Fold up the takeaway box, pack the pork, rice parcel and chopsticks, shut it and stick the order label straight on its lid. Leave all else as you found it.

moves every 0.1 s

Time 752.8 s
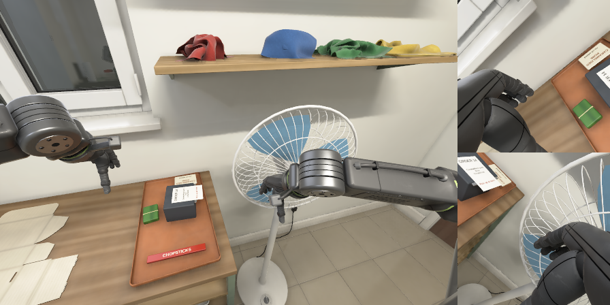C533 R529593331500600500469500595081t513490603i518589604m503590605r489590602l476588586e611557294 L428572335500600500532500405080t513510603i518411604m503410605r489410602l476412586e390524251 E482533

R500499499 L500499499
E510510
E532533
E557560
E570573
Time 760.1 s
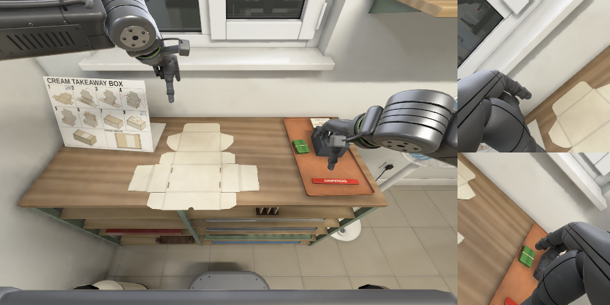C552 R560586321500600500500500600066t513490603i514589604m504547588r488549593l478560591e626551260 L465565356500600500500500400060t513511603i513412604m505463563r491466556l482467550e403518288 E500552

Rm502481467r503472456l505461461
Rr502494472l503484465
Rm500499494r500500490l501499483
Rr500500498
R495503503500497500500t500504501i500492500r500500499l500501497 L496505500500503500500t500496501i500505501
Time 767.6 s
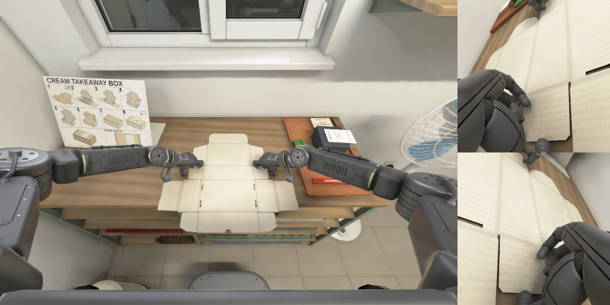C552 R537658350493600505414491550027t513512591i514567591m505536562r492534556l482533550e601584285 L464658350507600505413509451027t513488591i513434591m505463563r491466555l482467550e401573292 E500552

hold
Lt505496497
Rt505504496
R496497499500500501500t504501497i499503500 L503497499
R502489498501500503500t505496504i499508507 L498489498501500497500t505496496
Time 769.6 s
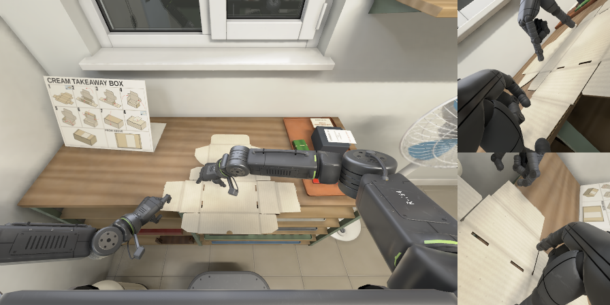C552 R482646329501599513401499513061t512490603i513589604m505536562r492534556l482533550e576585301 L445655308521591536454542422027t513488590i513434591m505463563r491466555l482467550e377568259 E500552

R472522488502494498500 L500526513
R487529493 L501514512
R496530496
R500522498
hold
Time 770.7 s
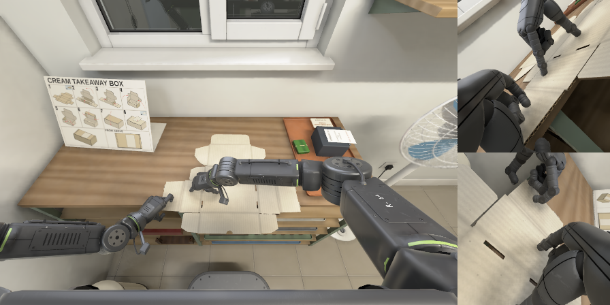C551 R476656327501599515400500509062t512489603i512589604m505536562r492534556l482533550e568590301 L445660312521591537454542422027t513488590i513434591m505463563r491466555l482467550e379573262 E500552

Rt502502501 L500500500
hold
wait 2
Rt502503501 L501500499
hold
Ri501499501
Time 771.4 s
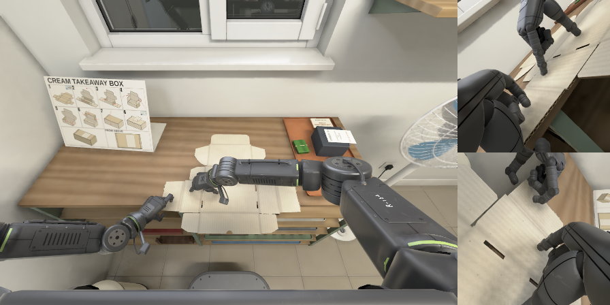C551 R477656327501599515400500509062t512489603i512589604m505536562r492534556l482533550e568590301 L445660312521591537454543422027t513488590i513434591m505463563r491466555l482467550e379573262 E500552

hold
Rt503503501 L501498504
L503497510
Rt503504501i502499501 L504490513500501500500
L504482511
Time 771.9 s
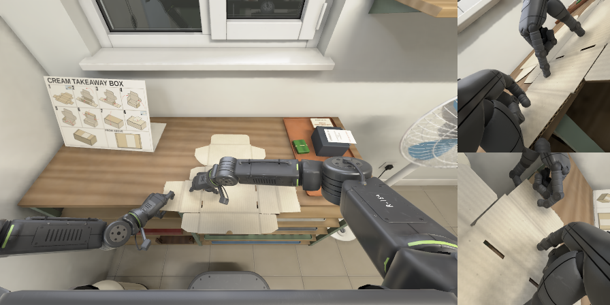C552 R477656327501599515400500509062t513488603i513589604m505536562r492534556l482533550e568590301 L446659315522591536454542422027t513488590i513434591m505463563r491466555l482467550e380573263 E500552

L505475508
L508471508
Rt502504502i501499501 L514471507
L519472506
Rt502505502 L525476504
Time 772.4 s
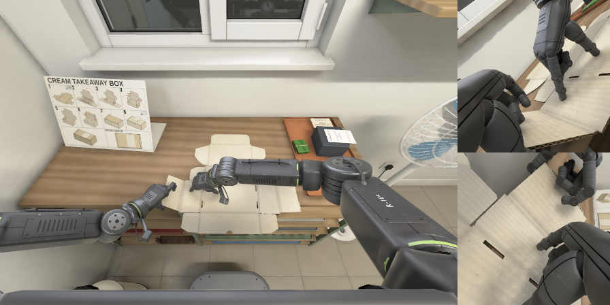C551 R477656327501599515400500509062t513489603i513589604m505536562r492534556l482533550e568590301 L450648318522591537454542422027t513489591i513434591m505463563r491466555l482467550e378569262 E500552

L529481502t501498500
L525487501
L517493500
Ri500498501 Lm500500499
Lt505496498
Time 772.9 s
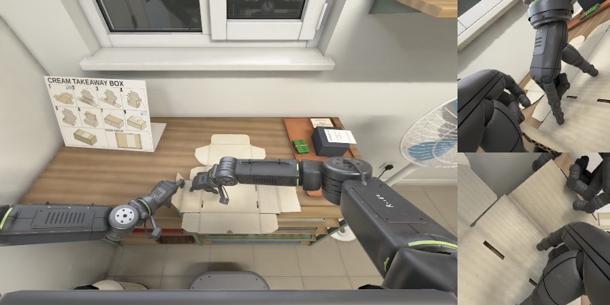C551 R477656327501599515400500509061t512489603i513589604m505536562r492534556l482533550e568590301 L457644318521591536453542422030t509490592i513434591m505463563r491466555l482467550e380569266 E500552

Lt506495498m500501498
Rt503505502 Lt507495498
Lt508494497
Ri502500500 Lt508494497
Rt504505502 Lt508494496
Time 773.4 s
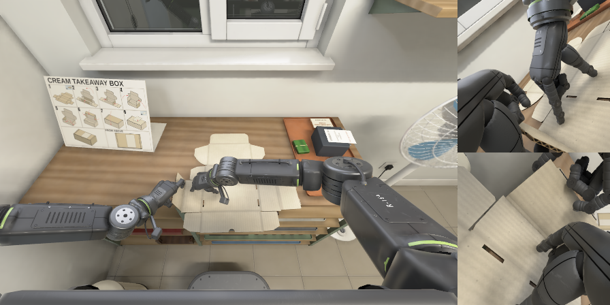C551 R477656327501599515400500509060t512489603i512587604m505536562r492534556l482533550e568590301 L457644318521591536453542423028t511489592i513434591m505463563r491466555l482467550e380569267 E500552

Lt508494496m501502499
Lt508494496
Ri502504499
Rt505505502 Lt507495495
Ri502506498 Lt507495495m500502499
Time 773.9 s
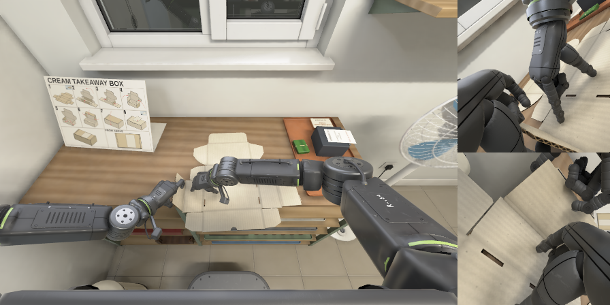C551 R477656327501599515400499509059t512490603i512587605m505536562r492534556l482533550e568590301 L457644318521591536453542423027t513488592i513434591m506463562r491466555l482467550e380569267 E500552

Rt503506502i501500500 L500499501t507496495i500498500m500503499
Rt501508501i500493498 L493504499500496499500t508501501i500493505
Rt501511497i500488492 L483512496500493499500t507506509i500487512
Rt501511495i500487491 L478518487499493499500t503513513i500484512m499502499
Rt501516490i501485489 L478521476t498517510i500488507
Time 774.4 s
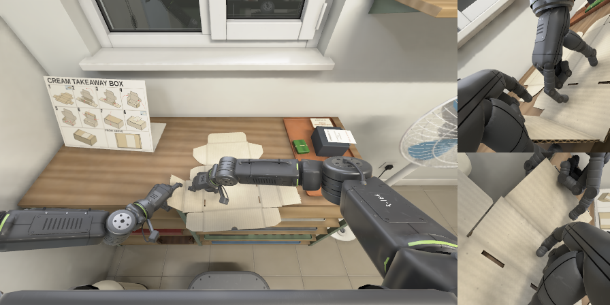C551 R477656327502599514400501509046t511497600i512574597m505536562r492534556l482533550e567590301 L452648316520591537457542420044t518498603i513416604m505466561r491466555l482467550e379570264 E500552

Rt502517489i500495494 L484510467500497500500t498513503i500493501m500499500
R500501499t501509493i500496496 L490495462t497508500i500497500m500498501
R501488499t500505496i500497499 L496474467t497505499
R502474498t500501500i500498499 L500458478500500500500i500498499
R507470498500502501500t501514497i502488496m500500498r500500498l500500498 L509457490501503497500
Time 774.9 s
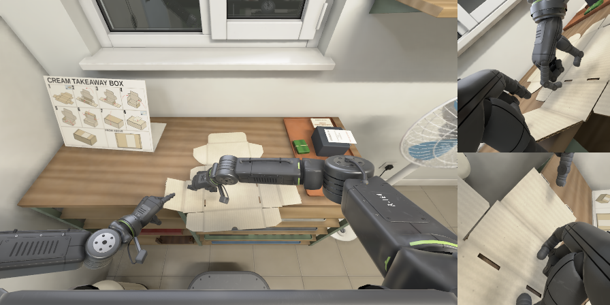C552 R477653326501599514400500509029t513510591i513566591m505536562r492534556l482533550e568589301 L449642305519591538459542419059t513510603i513412604m505464562r491466555l482467550e375566254 E500552

R515474497500504502500t500502500i500499500m500500501r499500500l501500500 L519468500502507494500
R522481496500506504500m500500501r499500500 L527479505503510491500
R525485495501507504500t500495500r500500501l500500501 L531486508503512489500
R529489494501509505500 L532488507503512489500
R532493493501510505500i500501500 L531489505503513490500
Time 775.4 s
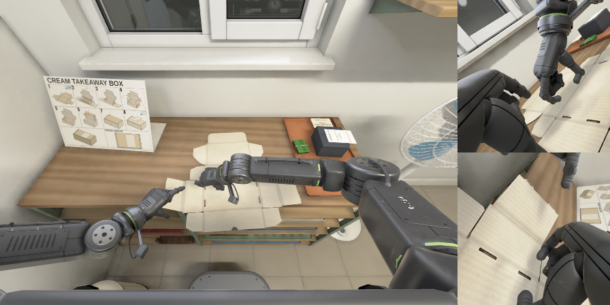C552 R485646325498599515402495518026t513513590i513566592m505536563r492534556l482533550e579588299 L460634307535586537454550427060t513510603i513411604m505464562r491466555l482467550e375565253 E500552

R535496492501510505500 L531490503502513491500
R536499492501510505500 L530491503502513492500
R537499492501510506500 L530491502502513493500
R537499492501511506500 L528492501501513494500
R537499492502511506500 L527493500501514495500
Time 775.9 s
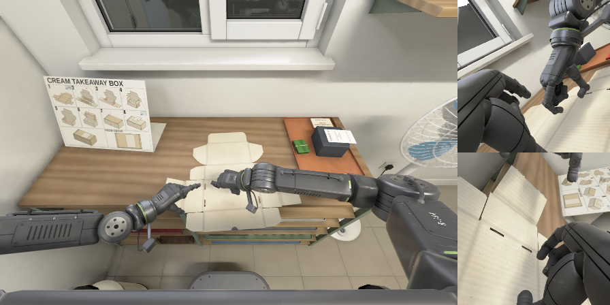C552 R499645322492598517406487532027t513512590i513566592m505536563r492534556l482533550e593590289 L472630308550581531447557437060t513510603i513411604m505464562r491466555l482467550e377568260 E500552

R537499491502511506500e534499470 L527493500501514496500
R545499490502513507500e539497462 L530493499500517497500
R556499488502516508500 L535494498499520498500
R566499486502519510500 L537495497499523501500
R571499485503520511500 L536498497499523504500
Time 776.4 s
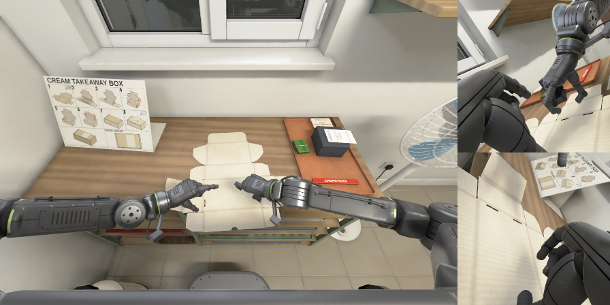C552 R519644319486596522417476550027t513512590i513566592m505536563r492534556l482533550e610589272 L485628307558579517434558452060t513510603i513411604m505464562r491466555l482467550e381571268 E500552

R572499484503521511500 L532501499499522508500
R572499484503521511500 L527504501498520511500
R572499484503521511500 L523506505499518514500e520508526
R571500484503521511500 L519508508499516517500e520510523
R564508486503518510500 L514508514501512520500
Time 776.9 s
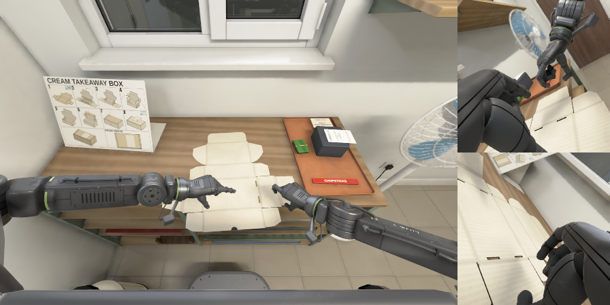C552 R547644314478592531440462570027t513512590i513566592m505536563r492534556l482533550e623581245 L494630308547589501415545471060t513510603i513411604m505464562r491466555l482467550e388574279 E500552

R554520489502515508500e500504446 L510508519502509522500
R538533494501511505500e490521458 L507507526504505523500
R523542498 L504505531506501524500
R511537503 L502502531507499522500
R504526507 L500499528507497518500
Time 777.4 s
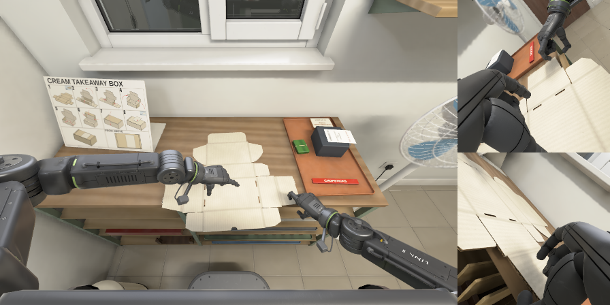C552 R559656313476591535451458576027t513512590i513566592m505536563r492534556l482533550e620588229 L496633319518598504404518478060t513510603i513411604m505464562r491466555l482467550e397574289 E500552

R500516509 L499497525507496515500
R499510510 L500497523507496513500
R499506508 L516503518506498511500
L537512513504502508500
R500501502 L554519508503505506500
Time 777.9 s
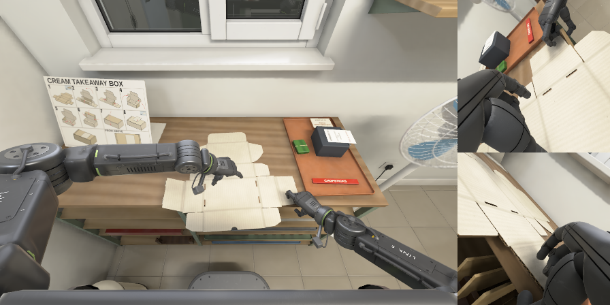C552 R559660316477591535451458576027t513512590i513566592m505536563r492534556l482533550e618592231 L502635327502599511403504477060t513510603i513411604m505464562r491466555l482467550e407574297 E500552

L563523506502507504500
L564526504502507503500
L562528503502507503500e565516516
L547531501502505502500e553516509
L530533500
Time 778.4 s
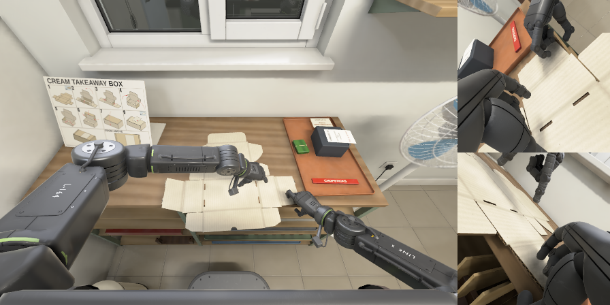C552 R559660316477591535451458576027t513512590i513566592m505536563r492534556l482533550e618592231 L524646329498599513401500485060t513510603i513411604m505464562r491466555l482467550e431581305 E500552

L514534499
L505533498
L501525499
hold
L500506499
